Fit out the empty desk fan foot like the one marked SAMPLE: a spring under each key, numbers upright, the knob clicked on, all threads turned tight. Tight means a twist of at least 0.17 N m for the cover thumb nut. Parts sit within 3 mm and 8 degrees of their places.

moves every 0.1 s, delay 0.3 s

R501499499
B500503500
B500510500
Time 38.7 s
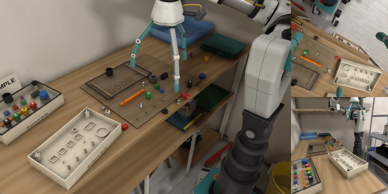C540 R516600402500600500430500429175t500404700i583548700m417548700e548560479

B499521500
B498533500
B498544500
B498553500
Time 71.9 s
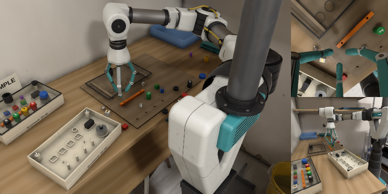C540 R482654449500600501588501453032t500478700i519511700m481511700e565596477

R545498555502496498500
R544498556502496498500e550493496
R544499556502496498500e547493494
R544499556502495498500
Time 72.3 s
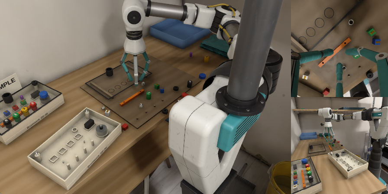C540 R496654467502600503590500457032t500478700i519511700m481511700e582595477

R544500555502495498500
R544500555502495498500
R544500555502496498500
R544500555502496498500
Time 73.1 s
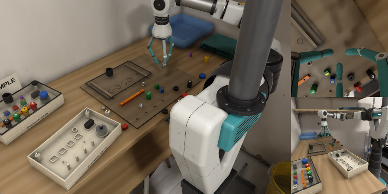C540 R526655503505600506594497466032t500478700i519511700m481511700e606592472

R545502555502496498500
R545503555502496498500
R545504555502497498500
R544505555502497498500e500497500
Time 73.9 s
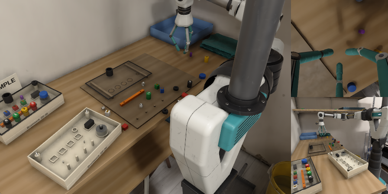C540 R555658539508599508596494473032t500478700i519511700m481511700e612591470

R519513522
R510510511
R505505504
R501501500
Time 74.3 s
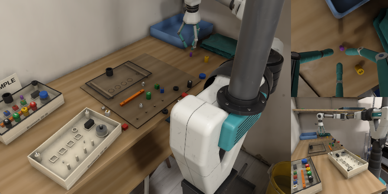C540 R565661552509599510597493476032t500478700i519511700m481511700e610591470

hold
hold
hold
R499504497t500502499i498499499m502499499
R499510495t500506498i493496498m507496498
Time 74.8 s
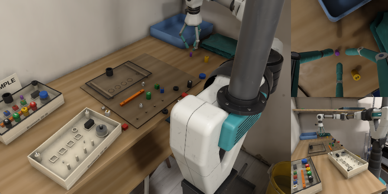C540 R566663553510599510597493476032t500478700i519511700m481511700e610592471

R499516495t500502500i498499500m502499500
R499519496t500501500i498499500m502499500
R500518497t500504500i496498499m505497499
R500515498t500501500i499500500m501499500
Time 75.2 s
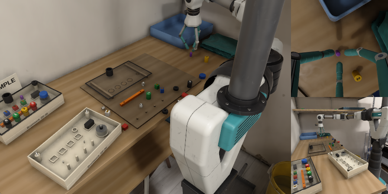C540 R566666553510599510597493476022t500482698i515508698m485509698e610593470

R500509498t500499501i502501501m498501501
hold
hold
hold
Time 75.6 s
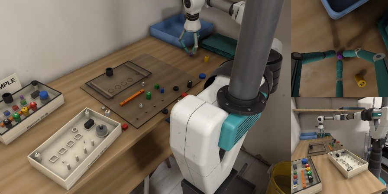C540 R566671552510599510597493476021t500482699i514508699m486508699e610594470

hold
Rt500505500i496498500m504498500
hold
Rt500505500i496498500m504498500
Rt500505500i496498500m504497500
Rt500505500i496498500m504497500
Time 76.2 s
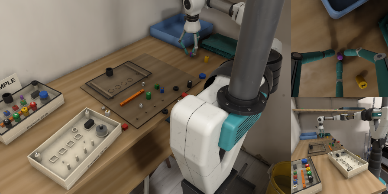C540 R566672552510599510597493476020t500484700i514508699m486508700e610594470

Rt500505500i496498500m504497500
Rt500503499i497498499m503498499
Rt500506497i493495496m508496496
R499493497
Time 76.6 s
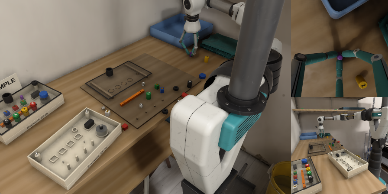C540 R566672552510599510597493476011t500489700i511506700m489506700e610594470

R497484495500499500500i493496497m507496497
R490478487500498500500i493497498
R479478474500497500500
R469481461500496500500
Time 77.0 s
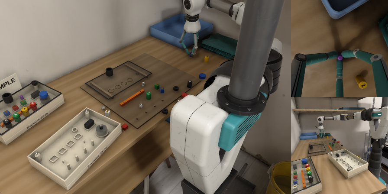C540 R566671552510599510597493476009t500490699i510505699m491506699e610594470

R461484452500495500500
R456486446499494500500
R454488444499494500500
R453489443499493500500
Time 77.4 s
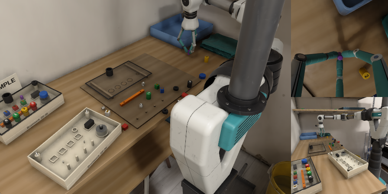C540 R559665545509599511598493480009t500490699i510506699m491506699e613593469

R453490443499493500500e490499504
R453491443499493500500e487499505
R454491443499492500500e484500506
R454492443499492500500e481500507
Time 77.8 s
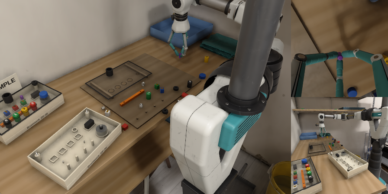C540 R544662528509599512599493487009t500490699i510506699m491506699e612593470

R454492443499492500500
R453492443499492500500
R453493442499492500500
R453494443500491501500
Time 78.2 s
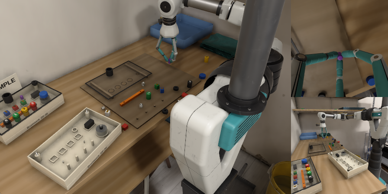C540 R529659510508599512600493495009t500490699i510506699m491506699e606592472

R454494443500491501500
R454494443500491500500t500504499i492497498m506494498
R454494443500492500500
R453494443499492500500e452500505
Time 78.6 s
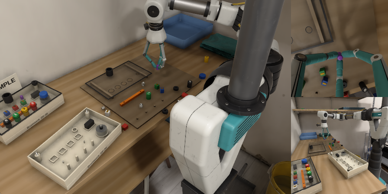C540 R513657493506599512600493504009t500490699i510506699m491506699e595593475

R454495443499491500500
R454495443499491500500i494497498m508496497
R454496442500491500500
R454496443500491501500
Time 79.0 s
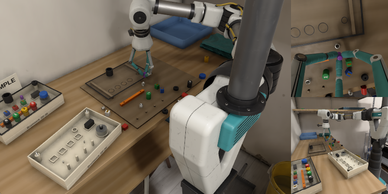C540 R498656476505599513599493514009t500490699i509506699m490505700e579593477

R454496443500492501500
R454497443500492501500e441489489
R453497443500492500500e440486486
R453498443500492500500e441487483
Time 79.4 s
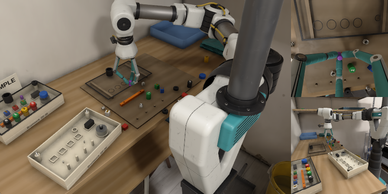C540 R482655458504599513597493524009t500490699i509506699m490505700e560594477

R454498443500492500500
R454500443500493501500
R454501443500493501500
R454502443500493501500
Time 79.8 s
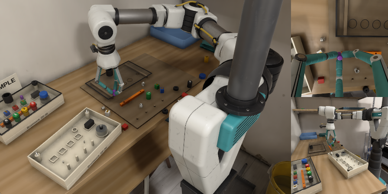C540 R467654441503599513594493532009t500490699i509506699m490505700e540590472

R454503443500493500500
R457506446501493500500i494496498m508497497
R460508451501494501500
R469513461501495501500
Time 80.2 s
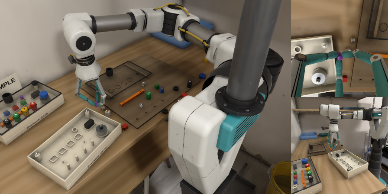C540 R452655423502599514592493539009t500490699i509506699m490505700e521590462

R479517473500496501500
R488517484
R495512493
R498505497
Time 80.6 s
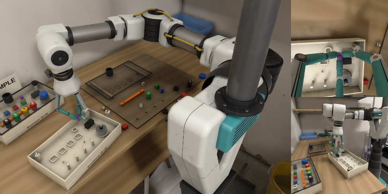C540 R439658409501599515589492545009t500490699i510506700m491506699e508591452

hold
hold
hold
Ri493497497m506495497
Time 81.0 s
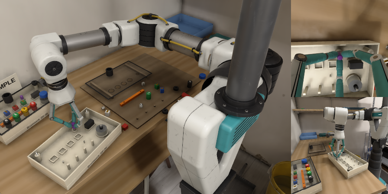C540 R437662406500599514588493547009t500490699i510506700m491506699e507593451

hold
R500499498500500499500
R500500498
R500501498
R500503499
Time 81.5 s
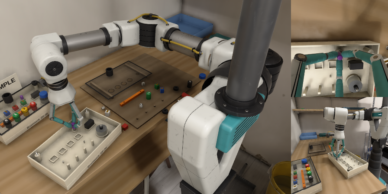C540 R437662406500599514588493547009t500490699i510506699m490505699e507593451

R500505499
R500506499
R500507499
R500507498
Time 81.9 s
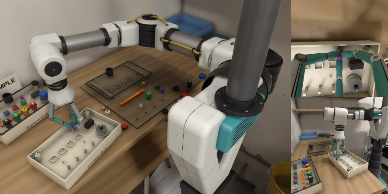C540 R437663406501599514588493547009t500490699i510506699m490505699e506594450

R500506498
R500505498
R500503499
hold
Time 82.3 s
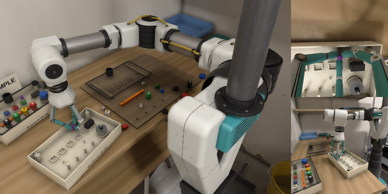C540 R437665406501599514588493547009t500490699i510506699m490505699e506595450

hold
hold
hold
hold
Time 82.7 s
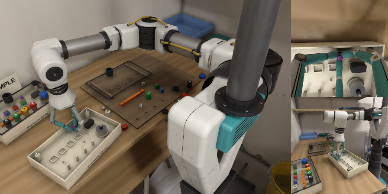C540 R437666406501599514588493547009t500490699i510506699m490505699e507595450

R501501499
hold
hold
hold
Rt500502499i497498499m504498499
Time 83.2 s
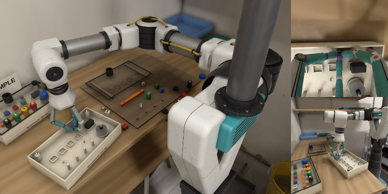C540 R437667406501599514588493547009t500490699i510506699m490505699e507595450

Rt500499500i500500501m500500501
Ri501501500m499500500
Rt500498500i501501500m498501500
Rt500498500i502501499
Rt500497500i502501500m497502500
hold
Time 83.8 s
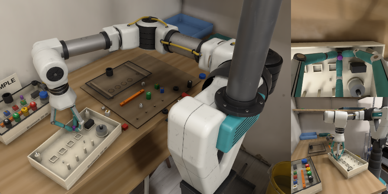C540 R437667406501599514588493547012t500488699i511507699m489506699e507596451

Rt500498500
R500493499500501500500t500498500
R501482500500503500500i501501500
R506473508500510500500
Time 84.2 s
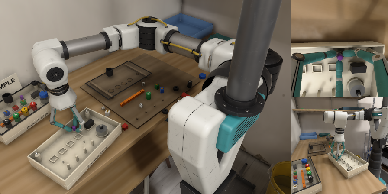C540 R437667406501599514588493547018t500485699i513508699m486507699e507596451

R514469521501521500500
R524472537503533500500e522476521
R531478549504542501500e531476527
R536485555505547501500e538477530
